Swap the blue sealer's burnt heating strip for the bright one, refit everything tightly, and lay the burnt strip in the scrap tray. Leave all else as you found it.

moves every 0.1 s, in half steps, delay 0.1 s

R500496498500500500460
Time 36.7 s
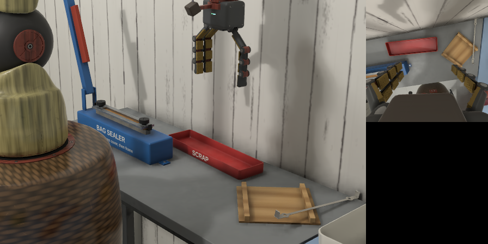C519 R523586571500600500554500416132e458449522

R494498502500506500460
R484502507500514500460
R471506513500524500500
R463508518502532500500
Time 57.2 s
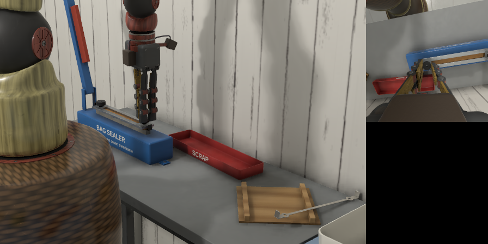C519 R476615601500600501437500578024e449460545

R500496498500558500500
R500498498502606500500
R500498498500616500500
R500496498500618500500
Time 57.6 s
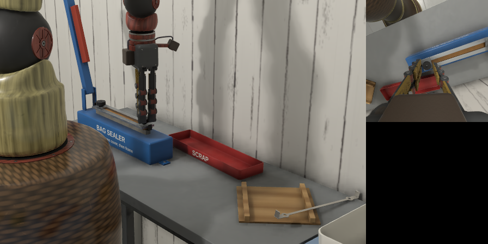C519 R476615601500600500480500598034e450460545

R500496498500618500500
R498496496500616500500
R498498496500616500500
R500496498500616498500
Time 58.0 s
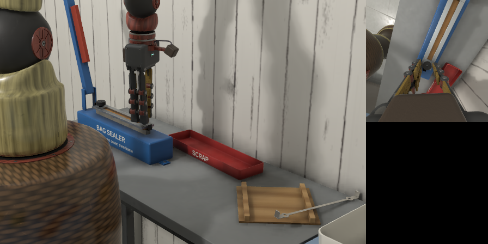C519 R476615601500600500549500587034e450460545

R500496498500618500500
R500496498500618500500
R500498498500616500500
R498498498500616500500
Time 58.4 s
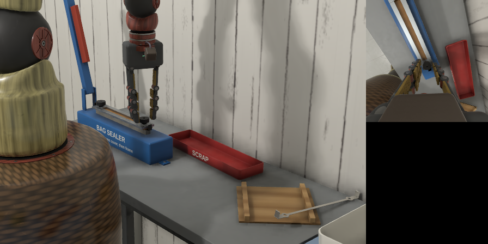C519 R476615601500600500597500523034e450460545

R498496498500616500500
R500496496500618498500
R500496496500618498500
R498496496502616500500
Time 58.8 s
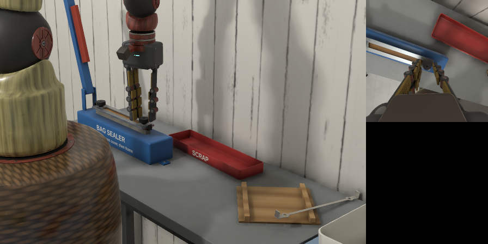C519 R476615601500600500583500445034e450461545

R500496498502616500500
R500498498500616500500
R500498498500618500500
R498496498500618500500
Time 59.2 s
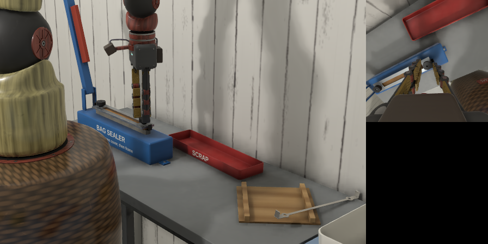C519 R476615601500600500507500400034e450461545

R498496496500616500500
R500496496500616500500
R500498498500616500487
R500496498502618498500
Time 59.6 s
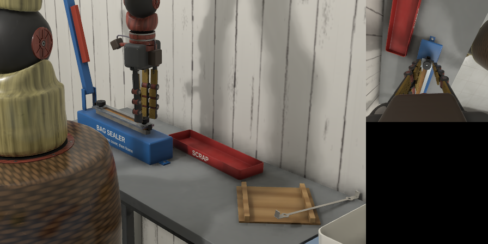C519 R476615601500600500432500427034e450461545

R498496498500610498500
R498496496500572500500
hold
hold
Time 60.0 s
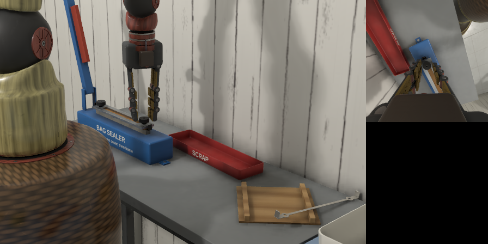C519 R476615601500600500404500471026e450461545

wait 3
R500496498500500500495
hold
hold
R498496498502456500500
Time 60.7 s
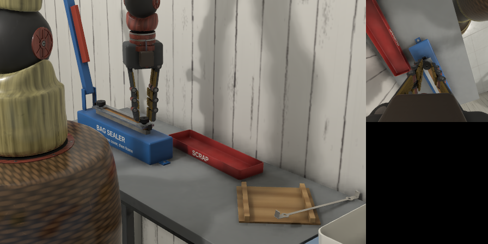C519 R476615601500600500404500471024e450461545

R498496498502410500500
R498496498500384500500
R498496498500382500500
R498496498500384500500
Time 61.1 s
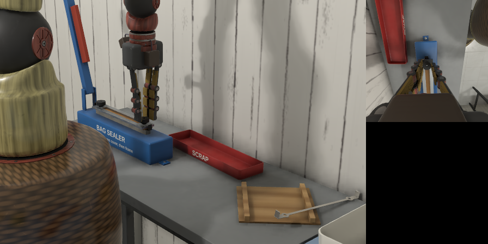C519 R476615601500600500438500422024e449461545

R498496498500384500500
R498496498500382500500
R498496498500382502500
R498496498500384502500
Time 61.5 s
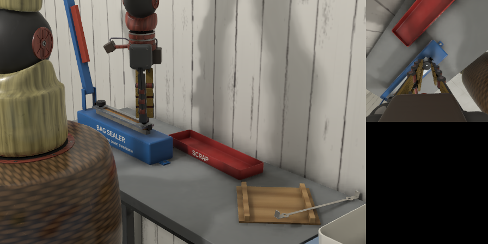C519 R476615601501600500515500401024e449461545

R498496498500384502500
R498496498500382500500
R498496498500382500500
R498496498500384500500
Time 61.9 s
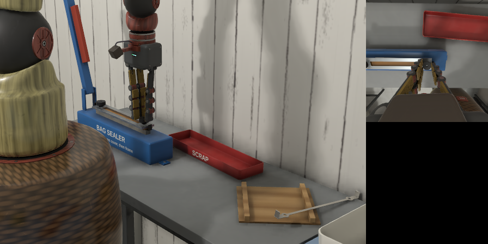C519 R476615601500600500582500443024e449460545

R498496498500384502500
R498496498500382502500
R498496498500382500500
R498496498500384500500
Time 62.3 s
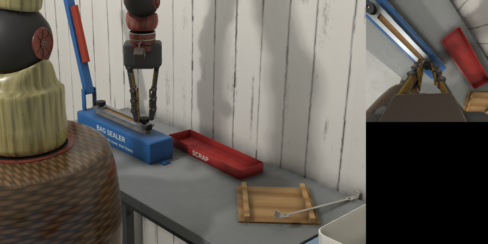C519 R476615601500600500599500511024e449460545

R498496498500384500500
R498496498500384500500
R498496498500382500500
R498496498500382500500
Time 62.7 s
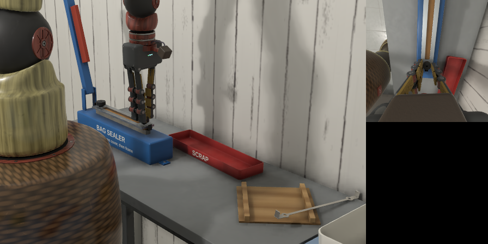C519 R476615601500600500560500580024e449460545

R498496498500382500500
R498496498500384500500
R498496498500384500510
R498496498500384500500
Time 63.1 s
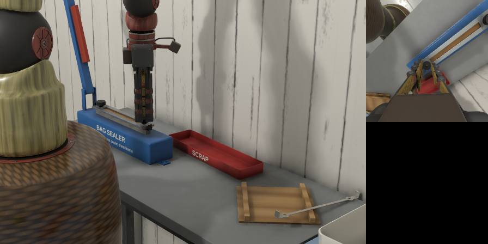C519 R476615601500600500473500596024e449460545

R498496498500398500500
R500496498500474500500
R500496498500556500500
R500498496500606500500
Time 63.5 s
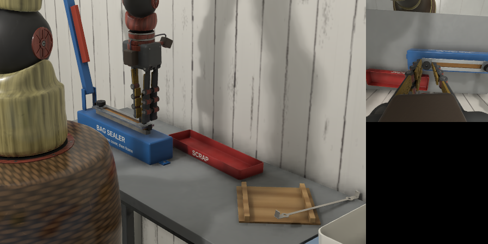C519 R476615601500600500431500572034e449460545

R500498496500616500500
R500496496500618500500
R500496498500618500500
R498496498500618500500
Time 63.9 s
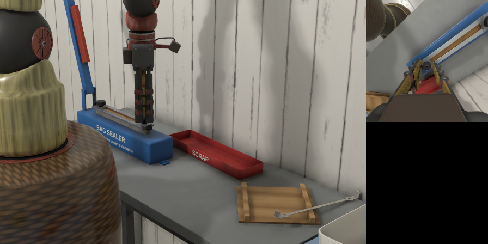C519 R476615601500600500511500599034e449460545

R498498496500616500500
R500498496500616500500
R500496496502616500500
R500496498500618500500
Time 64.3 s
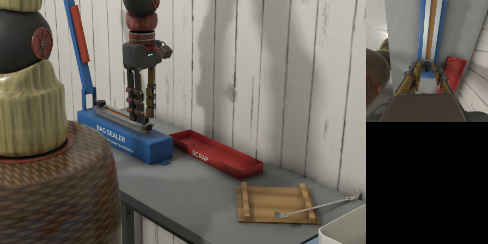C519 R476615601500600500580500560034e449461545

R498496498500618500500
R500498498500616500500
R500498498500616498500
R500496496500616500500
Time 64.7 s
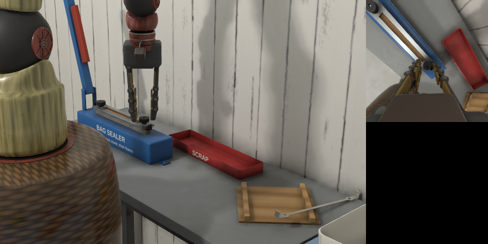C519 R476615601500600500600500493034e449461545

R498496498500616500500
R498496496500618500500
R500496498500618500500
R500496498500616500500
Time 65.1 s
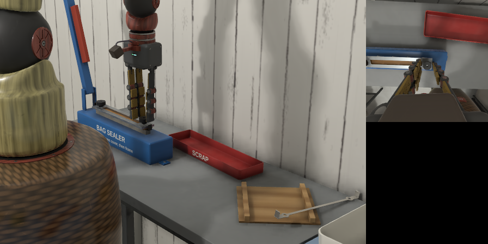C519 R476615601500600500554500416034e449461545

R500496498500616500500
R498498496500616498500
R498498496500618498500
R498496498502618500500
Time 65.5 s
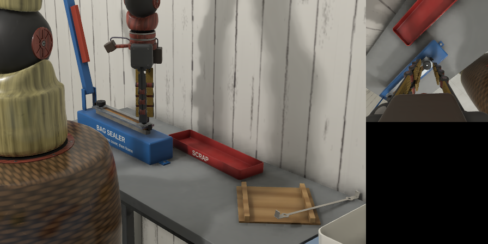C519 R476615601500600500487500401034e449461545

R500496498502616500487
R500496498500616500500
R500498496500610500500
R500496498500572500500
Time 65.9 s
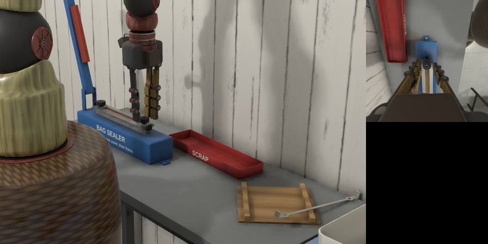C519 R476615601500600500413500451032e449461545

hold
R500496498
hold
R500496498500500498495
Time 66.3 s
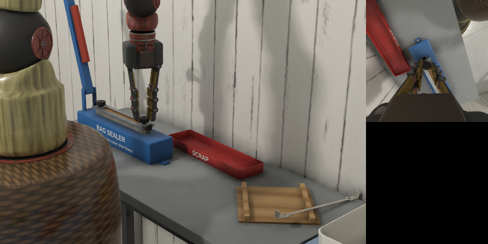C519 R476615601500600500404500471024e450461545

hold
hold
R500496498502500500500
hold
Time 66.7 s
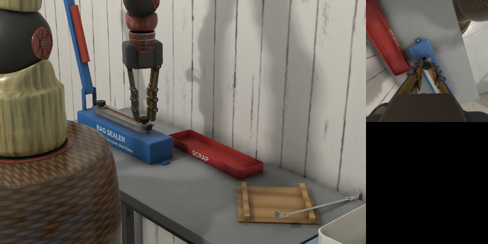C519 R476615601500600500404500471024e449461545

hold
R500496498500454500500
R500496498500410500500
R500496498500386500500
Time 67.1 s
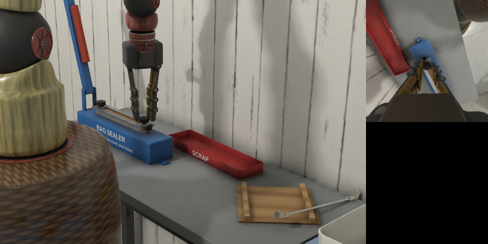C519 R476615601500600500408500461024e449461545

R500496498500384500500
R500494498500382500500
R500494498500382500500
R498494500500382500500
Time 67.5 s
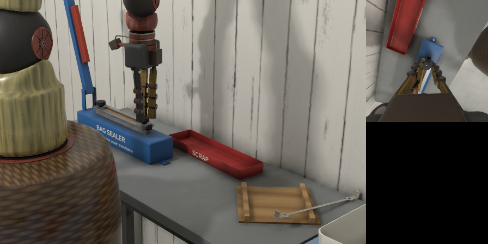C519 R476615601500600500464500407024e449461545

R498494500500384500500
R498494500500384502500
R498494498500384502500
R498494498500382500500
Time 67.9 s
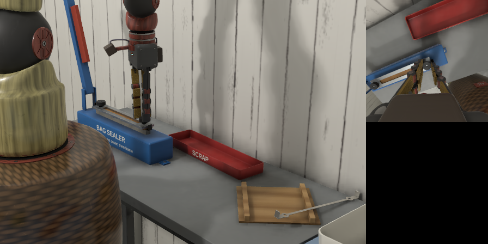C519 R476615601500600500552500415024e449461545

R498494498500382500500
R498494498500382500500
R498494498500384500500
R498494498500384500500
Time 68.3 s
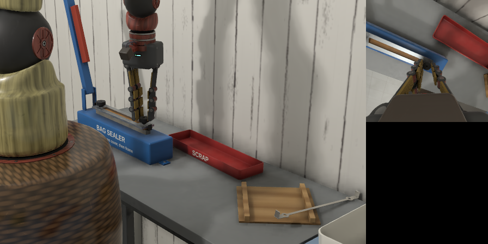C519 R476615601500600500598500480024e449460545

R498494498500384502500
R498492498500382502500
R498492498500382500500
R498492498500384500500
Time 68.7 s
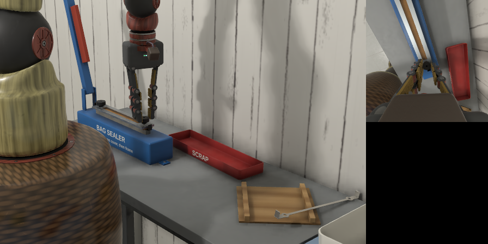C519 R476615601500600500587500549024e449460545

R498492496500384500500
R498492496500384500500
R498492496500382500500
R498492496500382500500
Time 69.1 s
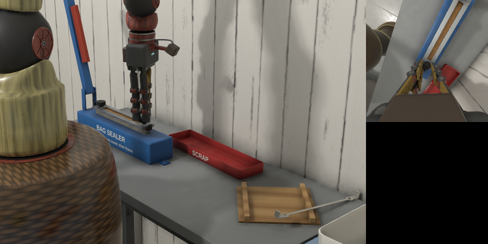C519 R476615601500600501524499597024e449460545

R498492496500384500500
R498492496500384500500
R500494498500390500500
R500498498500428500500
